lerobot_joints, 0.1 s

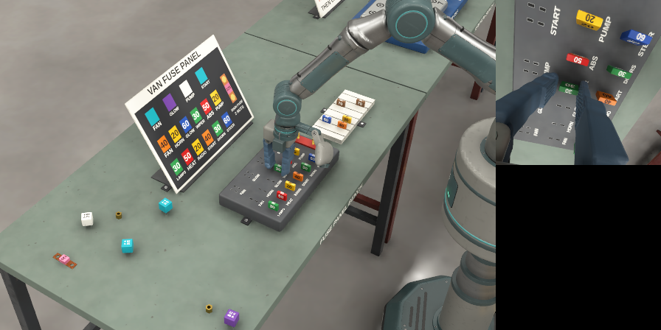R joints -10 51 89 0 40 -63, 636 102 60, 0 0 -100, -95 30 0, 34. Torso joints 240. Base. Camera 385 1492 1346, 18 -72 -67, -97 -25 0
{"j1.pos": -9.6, "j2.pos": 50.7, "j3.pos": 89.4, "j4.pos": 0.0, "j5.pos": 39.7, "j6.pos": -63.1, "grip.pos": 37, "t1.pos": 239.7, "forward.pos": 0.0, "left.pos": 0.0, "turn_left.pos": 0.0}

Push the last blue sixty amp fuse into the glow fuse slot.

{"j1.pos": -9.6, "j2.pos": 49.5, "j3.pos": 89.6, "j4.pos": 0.0, "j5.pos": 40.6, "j6.pos": -63.1, "grip.pos": 47, "t1.pos": 239.8, "forward.pos": -0.1, "left.pos": 0.0, "turn_left.pos": 0.0}
